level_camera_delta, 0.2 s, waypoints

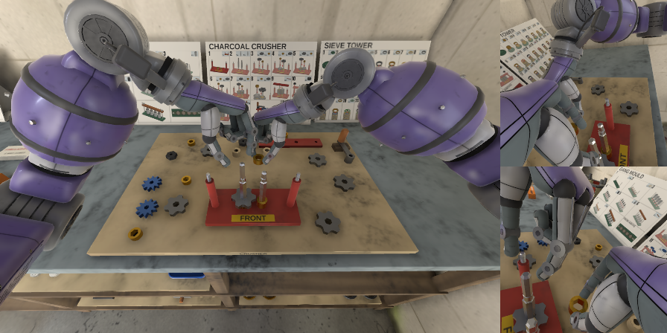R 23 272 308, -21 94 -26, -76 1 65, 10, tips 15 30 124, 15 65 125, 7 44 63, -10 42 56. L -24 217 248, 22 94 -27, -83 3 -56, 21, tips 15 -22 124, 16 -72 125, 6 -43 73, -10 -40 65. Base. Head 0 45. Camera 406, 0 71 71, 100 0 0

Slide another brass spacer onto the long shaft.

R503483482499505500490t501510498i502489497m500500500r500499501 L469489516499486501499t500499500i500501500m500500501r500500501 B500500500
